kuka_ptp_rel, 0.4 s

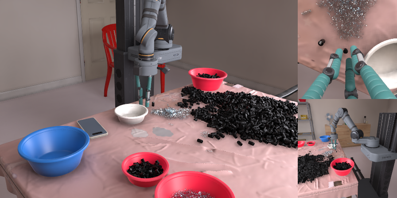R joints 22 33 36 106 -12 44 38, 417 -364 759, 0 -1 -100, 97 -25 0, 22. Torso joints 626. Base. Camera 1308 -1152 1259, -69 62 -38, 67 74 2

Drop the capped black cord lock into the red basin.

PTP_REL {A1 -0.53, A2 0.88, A3 0.75, A4 1.45, A5 0.70, A6 -2.59, A7 0.39}
